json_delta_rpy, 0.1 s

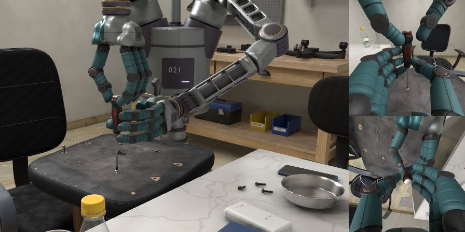R 822 -241 211, 1 0 -100, 49 87 1, 38, tips 0 -34 232, 37 30 234, 0 32 234, -37 31 234. L 827 -238 116, 74 -67 -1, -67 -74 0, 18, tips 0 25 231, 37 -27 235, 0 -21 235, -37 -15 234. Camera 2074 -178 461, -97 8 -25, 8 100 1

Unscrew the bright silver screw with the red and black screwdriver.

{"right": {"position": {"x": 2.2, "y": 2.8, "z": -0.6}, "rotation": {"roll": -0.1, "pitch": -0.4, "yaw": -11.3}, "grip": 0.18}, "left": {"grip": 0.02}}
